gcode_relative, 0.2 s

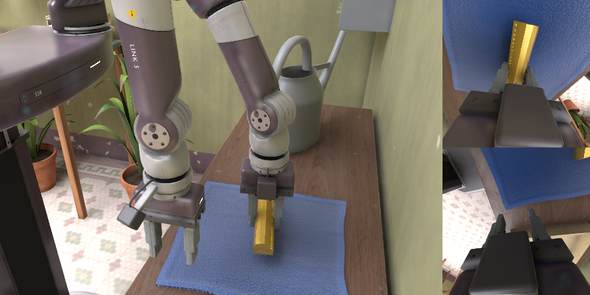R 388 -155 81, -1 0 -100, 100 0 -1, 51. L 512 5 43, 0 1 -100, -99 -12 0, 35. Base. Camera 580 -577 518, -23 85 -48, 97 25 -1

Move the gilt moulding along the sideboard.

T1 G91 G1 X0.0 Y-0.4 Z-0.1
T2 G91 G1 X-3.0 Y-21.5 Z-10.3 A-0.1 B0.2 C-5.2 S0.2
